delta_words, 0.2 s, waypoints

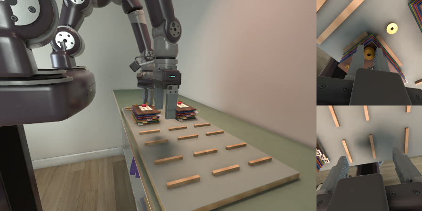R 22 133 441, 1 100 1, 34 0 -94, 86. L -49 179 726, 0 100 0, 86 0 -50, 22. Base. Camera 261, 1 26 97, 100 -3 0

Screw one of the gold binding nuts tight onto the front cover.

R right 0 L right 0 cw 29 close 22 B500500500
